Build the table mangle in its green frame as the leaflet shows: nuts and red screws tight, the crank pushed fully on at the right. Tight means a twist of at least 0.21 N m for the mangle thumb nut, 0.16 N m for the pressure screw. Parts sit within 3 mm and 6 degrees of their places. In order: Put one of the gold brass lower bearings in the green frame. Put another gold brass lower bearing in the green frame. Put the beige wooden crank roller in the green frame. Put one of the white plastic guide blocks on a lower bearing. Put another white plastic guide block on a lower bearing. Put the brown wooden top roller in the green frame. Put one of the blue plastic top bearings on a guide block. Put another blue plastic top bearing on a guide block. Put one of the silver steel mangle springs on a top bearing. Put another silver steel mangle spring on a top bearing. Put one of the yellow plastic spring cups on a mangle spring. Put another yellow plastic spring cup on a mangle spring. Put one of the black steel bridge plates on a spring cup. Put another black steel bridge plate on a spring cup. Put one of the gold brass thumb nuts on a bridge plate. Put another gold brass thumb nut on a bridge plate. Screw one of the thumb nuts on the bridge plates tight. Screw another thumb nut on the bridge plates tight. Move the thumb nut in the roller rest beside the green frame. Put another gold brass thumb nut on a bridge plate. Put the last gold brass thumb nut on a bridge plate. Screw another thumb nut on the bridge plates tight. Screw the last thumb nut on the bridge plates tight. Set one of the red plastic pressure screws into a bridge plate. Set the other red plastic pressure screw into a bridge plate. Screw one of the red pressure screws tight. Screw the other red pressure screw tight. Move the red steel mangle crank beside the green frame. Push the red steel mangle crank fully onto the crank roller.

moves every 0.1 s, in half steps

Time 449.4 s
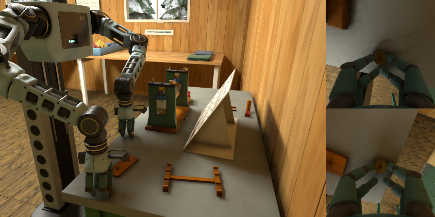C521 R452618391500600500497500400023t519481630i519519631m481511627r481489627e385527399 L459618482500600500497500400020t519518630i519481631m481493627r481508627e467530548

R497498499t500513496i500480493m500488496r500512496 L497498499500498500500t500487496i500520492m500510496r500489496
R499478498502498499500m500494498r500506498 L491486505499494498500r500494498
R499454503502496499500 L485472513500488496500e521474520
R506436519502486499500i500480492 L476464527502478495500
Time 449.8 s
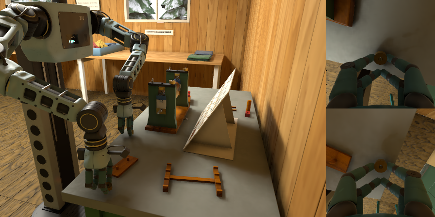C521 R452613392500600500499500400022t519481630i519519631m481506626r481493626e384526398 L458615483502600500501500400020t519518631i519481631m481494627r481506627e468528550

R516428544500474500500 L467464544501466493500
R525426569500462500500 L457458566502450492500
R532426590501452502500 L450450586500434491500
R535426602503444501500 L449440605497416490500
